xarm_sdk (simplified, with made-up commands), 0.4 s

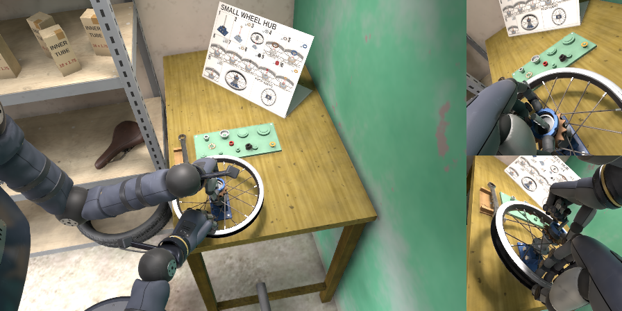R 409 161 77, 18 28 -94, 51 79 34, 9, tips 15 34 124, 21 57 126, 4 58 125, -12 59 122, -28 54 109. L 476 262 103, 19 -1 -98, -15 -99 -2, 23, tips 17 -21 106, 17 -73 108, 6 -45 63, -10 -43 56, -22 -41 51. Base. Camera 475 -289 897, 6 63 -77, 98 -17 -6
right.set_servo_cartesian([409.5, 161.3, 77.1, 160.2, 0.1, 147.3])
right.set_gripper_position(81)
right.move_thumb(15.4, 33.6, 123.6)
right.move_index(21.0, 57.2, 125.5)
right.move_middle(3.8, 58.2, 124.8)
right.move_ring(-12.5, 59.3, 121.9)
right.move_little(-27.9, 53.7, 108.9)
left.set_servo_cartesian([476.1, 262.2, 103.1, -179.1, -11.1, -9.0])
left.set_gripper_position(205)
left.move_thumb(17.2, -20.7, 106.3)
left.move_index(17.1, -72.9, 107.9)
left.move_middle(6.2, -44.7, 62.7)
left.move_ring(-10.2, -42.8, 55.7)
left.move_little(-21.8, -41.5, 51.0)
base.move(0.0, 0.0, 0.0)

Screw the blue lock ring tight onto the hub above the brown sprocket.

right.set_servo_cartesian([409.8, 160.8, 76.3, 160.3, 0.1, 147.2])
right.set_gripper_position(0)
right.move_thumb(17.3, 54.4, 115.7)
right.move_index(20.2, 44.3, 120.3)
right.move_middle(4.1, 52.4, 122.1)
right.move_ring(-12.1, 54.6, 120.1)
right.move_little(-27.8, 53.7, 108.9)
left.set_servo_cartesian([475.6, 260.5, 104.2, -179.0, -11.1, -9.0])
left.set_gripper_position(69)
left.move_thumb(17.5, -33.7, 102.5)
left.move_index(19.0, -60.1, 103.5)
left.move_ring(-10.5, -42.2, 56.1)
left.move_little(-21.1, -40.6, 51.9)
base.move(-0.1, 0.0, 0.0)
